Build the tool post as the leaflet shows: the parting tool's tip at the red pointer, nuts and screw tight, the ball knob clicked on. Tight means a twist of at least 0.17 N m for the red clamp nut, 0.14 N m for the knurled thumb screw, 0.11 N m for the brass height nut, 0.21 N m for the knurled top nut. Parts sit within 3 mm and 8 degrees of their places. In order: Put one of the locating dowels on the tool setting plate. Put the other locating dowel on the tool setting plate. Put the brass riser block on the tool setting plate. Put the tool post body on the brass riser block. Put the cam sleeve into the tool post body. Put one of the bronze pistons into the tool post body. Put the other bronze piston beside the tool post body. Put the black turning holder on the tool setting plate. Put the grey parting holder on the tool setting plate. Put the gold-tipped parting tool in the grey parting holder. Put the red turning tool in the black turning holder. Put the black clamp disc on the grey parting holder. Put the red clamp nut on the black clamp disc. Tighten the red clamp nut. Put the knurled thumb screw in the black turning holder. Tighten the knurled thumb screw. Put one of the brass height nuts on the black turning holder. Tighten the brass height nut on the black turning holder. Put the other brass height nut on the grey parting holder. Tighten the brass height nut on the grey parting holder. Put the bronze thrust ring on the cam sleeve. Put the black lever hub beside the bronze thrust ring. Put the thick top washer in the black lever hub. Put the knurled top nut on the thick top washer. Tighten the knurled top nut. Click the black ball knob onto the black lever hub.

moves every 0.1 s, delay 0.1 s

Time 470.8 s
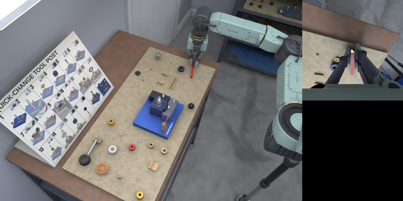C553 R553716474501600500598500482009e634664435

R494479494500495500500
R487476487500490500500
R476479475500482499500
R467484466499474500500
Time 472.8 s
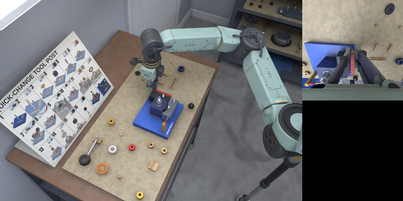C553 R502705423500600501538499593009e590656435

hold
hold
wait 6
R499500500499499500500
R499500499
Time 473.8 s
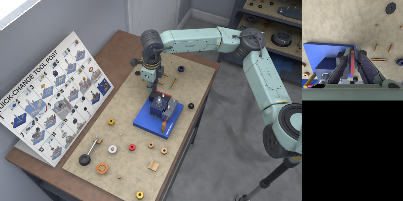C553 R501705423500600501538499592009e590657435

R499500498500499499500
R498499497500499499500
R498499497
R499500498
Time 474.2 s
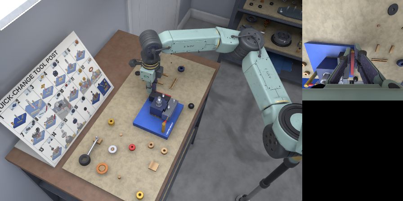C553 R501705422501600501536499593009e589657435

hold
R500500499
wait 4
R499500499500501500500
R499500498500503500500
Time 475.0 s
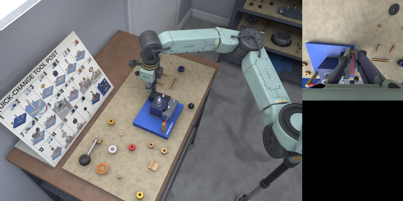C553 R501705422501600500536499593009e588657435

R499499498500504500500
R499499498500504500500
R499500498500503500500
R500500498500503500500
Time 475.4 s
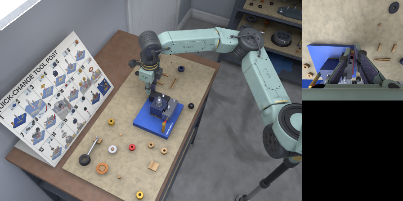C553 R500705421501600501542499591009e588656435

hold
hold
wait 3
R499500499
hold
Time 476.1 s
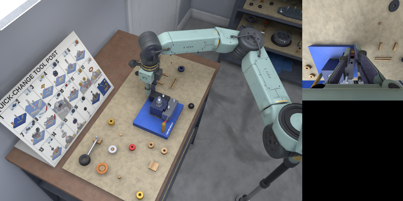C553 R500705420501600501544499590009e588656435

R500500499
hold
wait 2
R500500500500500500510
R500500500500500500508
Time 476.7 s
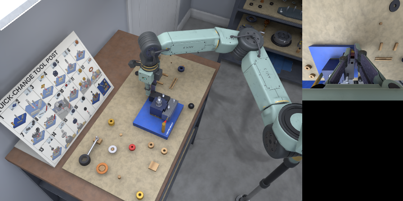C553 R500705420501600501544499590009e588656435

hold
hold
hold
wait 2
R500494501
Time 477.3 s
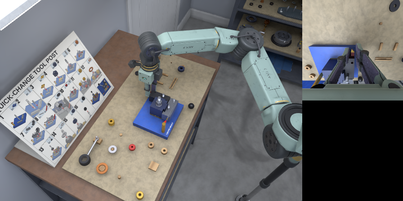C553 R500705420501600501544499590017e588656435

R500487501
R499482504
R496482509500500500521
R491493522500498500500
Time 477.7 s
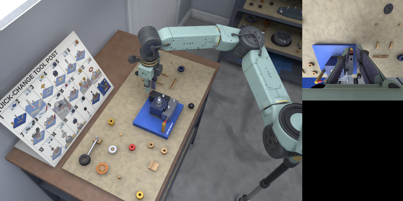C553 R499699422500600501544499590017e588654434

R486506535500496500500
R483516545500496500500
R482520547500496500500
R482522548501495500500
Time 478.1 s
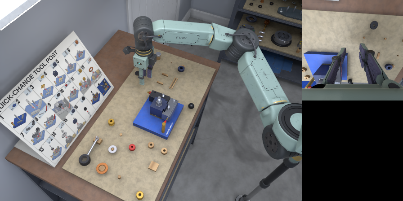C553 R494702438501600500539500592038e583656433

R483521546501495501500
R486519539501497501500
R489514529501498501500
R494509515
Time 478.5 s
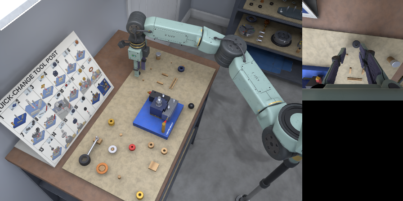C553 R487711457501600499533500594038e572662431

R498504504
hold
R500500500501500500500
hold
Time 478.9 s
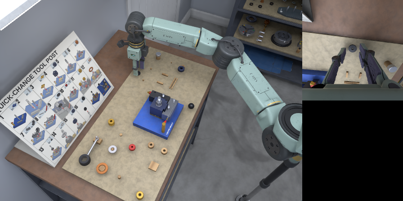C553 R487712458500600500533499594038e572663431

hold
hold
R500502500
R500504500
R500507500
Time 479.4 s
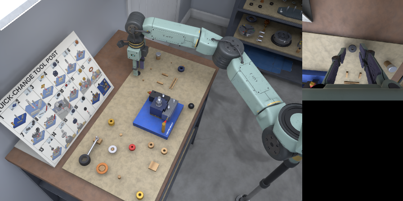C553 R486713458500600501533499594038e572663431

R500508500
R500507500
R500505501
hold
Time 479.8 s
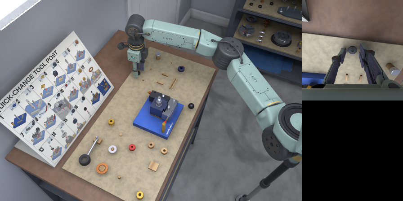C553 R486716458500600501533499594038e572665431

R500501500
R500500500500500500478
hold
hold
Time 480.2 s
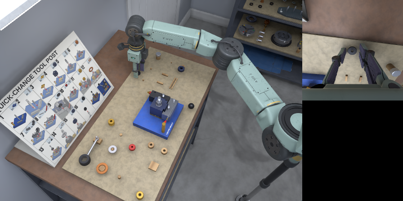C553 R487716458500600501533499594036e572665431

hold
hold
hold
R500500500500500500491
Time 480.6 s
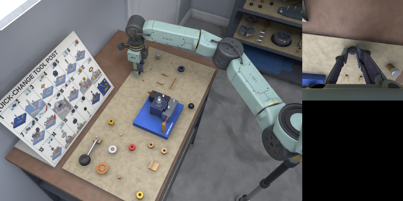C553 R487716458500600501533499594023e572665431

hold
hold
hold
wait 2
R500493500
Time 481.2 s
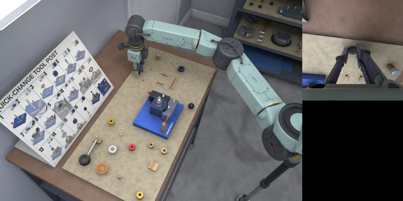C553 R487716458500600501533499594023e572665431

R500485500
R500474499
R501466497500499500500
R506465491500496500500
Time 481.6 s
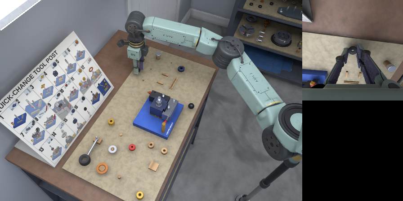C553 R487710458500600501533499594023e572662431

R513471483500494500500
R521479473500491499500
R526485465500487499500
R529490461499485499500
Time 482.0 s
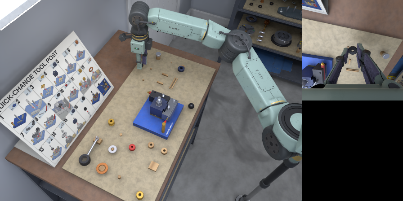C553 R492697451500600502524498597023e578655431

R531491459499485499500
R531491458499486500500e528500507
R530491458498486499500e524500505
R531492458498485499500e524499504
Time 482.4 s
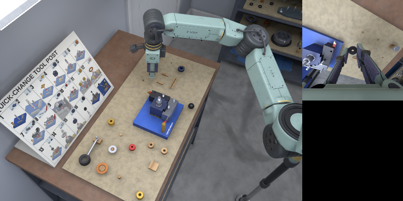C553 R504693433500600503502497600023e593652435

R531492459499485499500
R531492458499485499500
R529493460499485499500
R522499470499489499500
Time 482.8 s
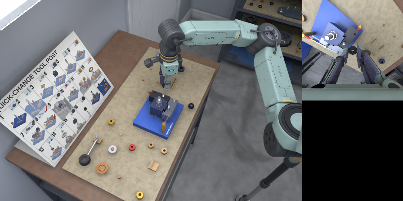C553 R518689414499600502480498598023e602651436

R514507480499493499500e509496499
R506511490e508495499
R502511497499499500500e504495498
R500507500e503497499
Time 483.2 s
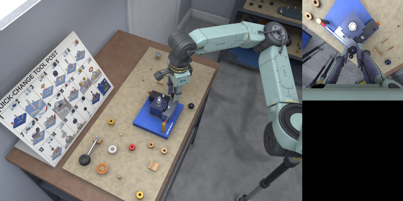C553 R524691405500600502469498595023e606649435

R500503500
R500501500
hold
hold
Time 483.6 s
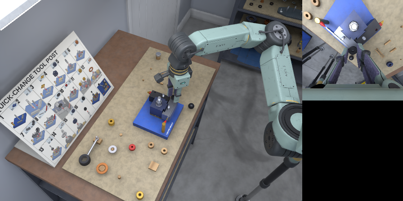C553 R524693405500600501468499595023e607649435

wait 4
R500501500
hold
R501503500
R501504499
R500506499
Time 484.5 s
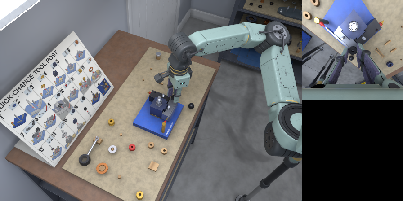C553 R524694405500600501468499595023e608649435

R500507500
R500509500
R500509500
R500508500
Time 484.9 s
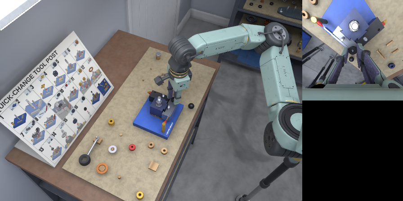C553 R524697405500600501468499595023e608651436

R500505500
R500502500
hold
R500500500
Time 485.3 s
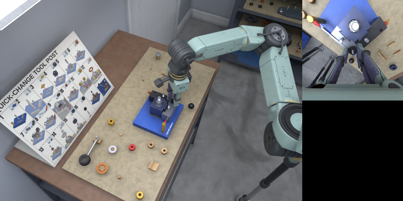C553 R524699405500600501468499595023e608652436

hold
R500500500500500500510
R500500500500500500509
hold
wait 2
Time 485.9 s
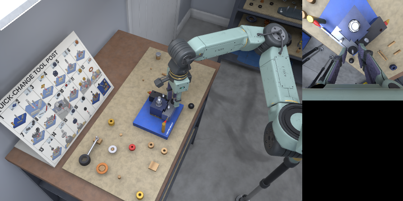C553 R524699405500600501468499595032e608652436

hold
R500494500
R500485500
R500473500
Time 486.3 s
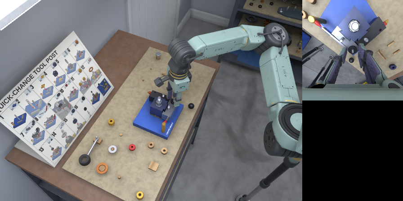C553 R524697405500600501468499595032e608651436

R500464500
R500460500
R499459499
R497464497500497500500
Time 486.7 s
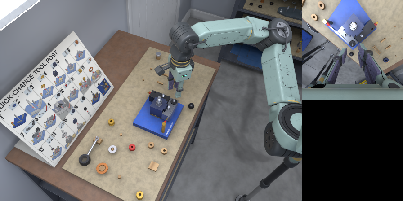C553 R524681405499600501468499595032e607645433

R494474493500493500505
R488490487500487499500
R482503481500481499500
R476518475500476500500
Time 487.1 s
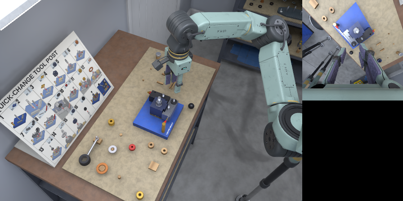C553 R520673400500600501455499589037e602640431

R473527471500472500500
R472530469500471500500
R471531468500470501500
R471531468500470501500
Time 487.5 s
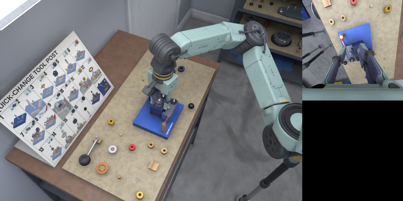C553 R508684388500600501422499563037e586646431

R472530469500471500500
R472530469500471500500
R472530469499471501500
R471531468499470501500
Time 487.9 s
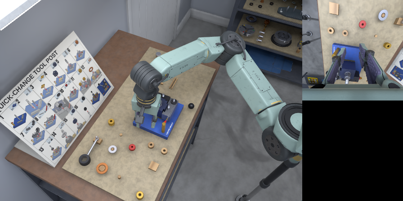C553 R495697374500600501403500523037e569654427

R473529470500471501500
R479524476500477501500
R486517486500486501500
R493509494499493501500
